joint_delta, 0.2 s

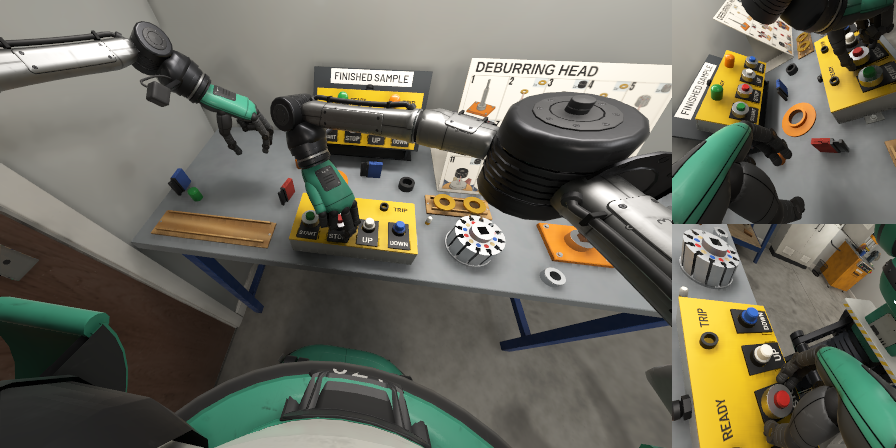R joints 92 -6 -98 64 108 -114 -150, 398 54 74, 0 1 -100, -73 -68 0, 45, tips 15 17 124, 24 77 126, 7 77 126, -10 40 66, -21 39 60. L joints 115 61 -118 84 132 -59 -61, 538 283 134, -1 1 -100, -37 93 1, 46, tips 15 -16 124, 24 -77 126, 6 -77 126, -10 -40 66, -21 -39 60. Torso joints 262. Base. Head 9 49. Camera 121 12 464, 56 10 -82, 15 -99 -1

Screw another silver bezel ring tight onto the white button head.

R501497498498498499502501t500500500i500500500m500501500r500500500l500500500 L500500500500500500499499t501500500i500500500m500501500r500500500l501500500 B500500500 E500500
